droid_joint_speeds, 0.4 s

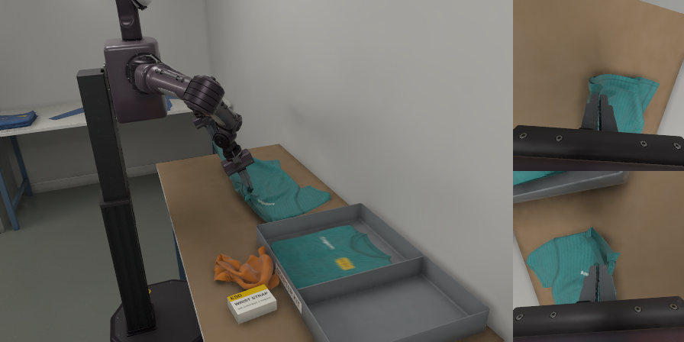R joints 85 67 -124 126 -42 -39 44, 379 -241 979, 35 1 -94, -94 -1 -35, 2. L joints 95 91 -133 121 -35 -27 18, 376 365 979, 35 0 -94, 93 2 35, 2. Torso joints 909. Base. Camera 13 -1600 1645, 26 88 -40, 95 -30 -5

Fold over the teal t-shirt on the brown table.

[-0.28, 0.06, 0.05, 0.01, 0.20, -0.12, -0.19, 0.95, -0.14, 0.03, -0.10, 0.01, 0.22, -0.05, -0.13, 0.98, 0.000, 0.000, 0.000, 0.000]
